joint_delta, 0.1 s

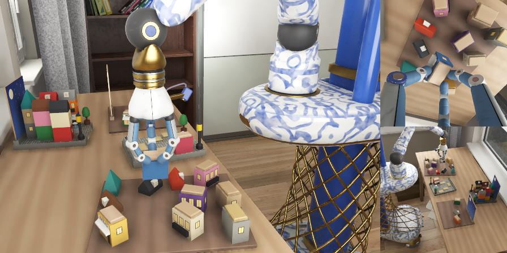R joints -50 47 -36 91 33 53 -81, 521 227 140, 0 1 -100, 11 99 1, 29, tips 0 -35 146, 14 9 146, -14 9 146. Torso joints 531. Base. Camera 617 835 447, -26 -89 -37, -96 28 -1

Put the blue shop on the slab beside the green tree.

R494478461570525478613485t500512497i498492498m502493498 B500500500
